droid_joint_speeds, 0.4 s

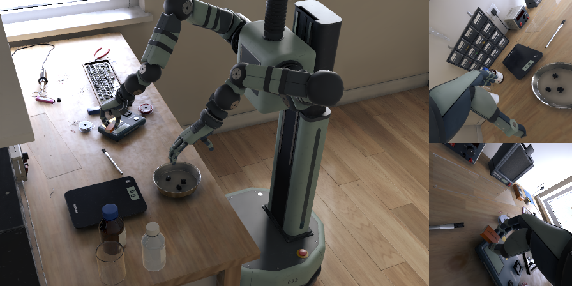R joints 127 -10 23 92 45 -11 46, 565 -146 69, -1 1 -100, 71 -70 -1, 18, tips 13 25 104, 20 54 105, 5 55 105, -8 35 48. L joints 159 56 39 134 61 2 -21, 432 258 202, -1 -1 -100, -100 1 1, 81, tips 12 20 98, 18 -100 98, 3 -100 100, -10 -100 96. Torso joints 627. Camera 880 1389 1166, -33 -72 -60, -92 39 3

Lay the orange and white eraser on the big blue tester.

[0.07, 0.15, 0.04, 0.38, 0.24, -0.02, 0.55, 0.96, 0.000, 0.000, 0.000, 0.000, 0.000, 0.000, 0.000, 0.000, 0.000, 0.000, 0.002, -0.002, 0.00, 0.00, 0.00, 0.00, 0.00, 0.00, 0.00, 0.00, 0.000, 0.000, 0.000, 0.000, 0.000, 0.000, 0.000, 0.000, 0.000, 0.000, 0.000, 0.000, 0.000]
